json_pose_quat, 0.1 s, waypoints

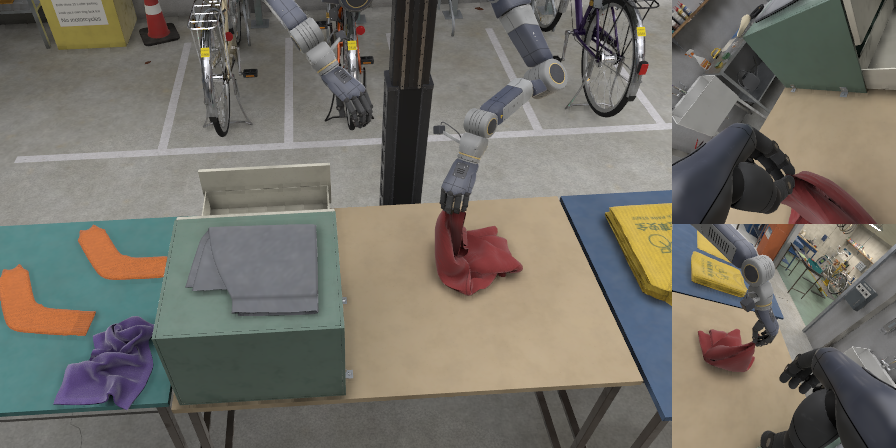R 415 -238 1263, 6 8 -100, 64 76 10, 60, tips 15 9 124, 21 84 125, 4 85 125, -12 85 121, -28 87 109. L 555 10 1051, -1 1 -100, -83 56 1, 0, tips 15 -45 122, 21 -58 125, 4 -56 124, -12 -53 122, -27 -55 110. Base. Camera 1723 -347 2181, -70 3 -71, 6 100 -2
{"right": {"position": [0.415, -0.238, 1.263], "rotation": [0.015, 0.345, 0.938, 0.046], "gripper": 0.060, "thumb": [0.015, 0.009, 0.124], "index": [0.021, 0.084, 0.125], "middle": [0.004, 0.085, 0.125], "ring": [-0.012, 0.085, 0.121], "little": [-0.028, 0.087, 0.109]}, "left": {"position": [0.555, 0.010, 1.051], "rotation": [0.001, 0.468, -0.884, -0.004], "gripper": 0.000, "thumb": [0.015, -0.045, 0.122], "index": [0.021, -0.058, 0.125], "middle": [0.004, -0.056, 0.124], "ring": [-0.012, -0.053, 0.122], "little": [-0.027, -0.055, 0.110]}, "base": [0.000, 0.000, 0.000]}

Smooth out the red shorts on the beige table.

{"right": {"position": [0.415, -0.237, 1.263], "index": [0.021, 0.084, 0.126], "little": [-0.028, 0.086, 0.109]}, "left": {"position": [0.555, -0.007, 1.035], "rotation": [-0.001, 0.460, -0.888, -0.002], "thumb": [0.017, -0.057, 0.117], "index": [0.020, -0.047, 0.121], "middle": [0.004, -0.054, 0.123], "little": [-0.028, -0.056, 0.110]}, "base": [0.000, 0.000, 0.001]}
